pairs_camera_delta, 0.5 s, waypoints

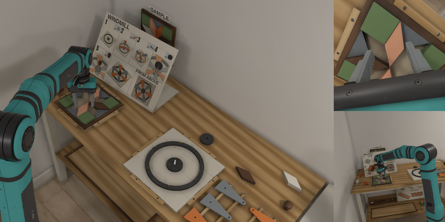R -350 -32 1567, -6 79 62, -100 -1 -8, 58. Camera 1176, 7 -70 -71

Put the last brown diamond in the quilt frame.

position x=+177 y=+40 z=-76 rotation rx=+2.9 ry=-12.1 rz=-11.9 grip=-1
